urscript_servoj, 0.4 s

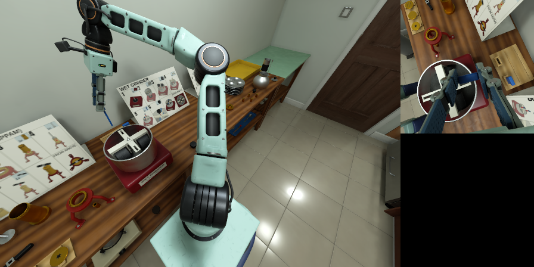R joints 56 58 101 79 141 -87 -51, 548 34 366, 7 45 -89, 99 -12 1, 37. Torso joints 339. Base. Camera -27 78 673, 45 -48 -75, -73 -68 0
servoj([0.9853, 1.0153, 1.7590, 1.3830, 2.4696, -1.5218, -0.8915])
rq_move(187)
set_torso([0.339])
set_base([0.000, 0.000, 0.0000])

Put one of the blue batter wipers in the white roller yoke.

servoj([1.0380, 1.0665, 1.7807, 1.4729, 2.4674, -1.5392, -0.9812])
rq_move(206)
